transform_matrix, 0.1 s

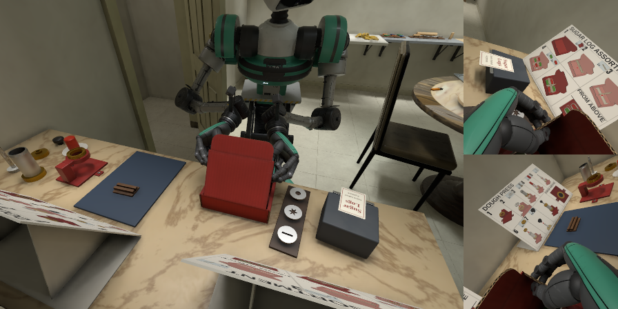R 595 -160 130, 90 24 -36, 20 -97 -14, 0, tips 17 40 123, 24 54 126, 7 55 125, -10 43 56, -22 42 51. L 617 15 120, 82 -45 -36, -42 -89 15, 0, tips 16 -40 123, 25 -55 126, 6 -56 125, -10 -43 56, -22 -42 51. Base. Camera 1052 -20 512, -78 -13 -61, -16 99 0
right matrix: 0.382 0.203 0.902 0.595 -0.053 -0.969 0.241 -0.160 0.923 -0.139 -0.359 0.130; gripper: 0.000; thumb: 0.017 0.040 0.123; index: 0.024 0.054 0.126; middle: 0.007 0.055 0.125; ring: -0.010 0.043 0.056; little: -0.022 0.042 0.051
left matrix: 0.388 -0.424 0.818 0.617 -0.032 -0.893 -0.448 0.015 0.921 0.148 -0.361 0.120; gripper: 0.000; thumb: 0.016 -0.040 0.123; index: 0.025 -0.055 0.126; middle: 0.006 -0.056 0.125; ring: -0.010 -0.043 0.056; little: -0.022 -0.042 0.051
base: 0.000 0.000 0.000

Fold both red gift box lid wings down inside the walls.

right matrix: 0.434 0.220 0.874 0.587 -0.046 -0.963 0.265 -0.153 0.900 -0.155 -0.408 0.114; gripper: 0.001; thumb: 0.018 0.048 0.120; index: 0.021 0.043 0.122; middle: 0.006 0.048 0.122; little: -0.021 0.041 0.052
left matrix: 0.437 -0.416 0.797 0.606 -0.047 -0.896 -0.442 0.012 0.898 0.156 -0.411 0.105; thumb: 0.017 -0.049 0.121; index: 0.021 -0.044 0.122; middle: 0.005 -0.051 0.122
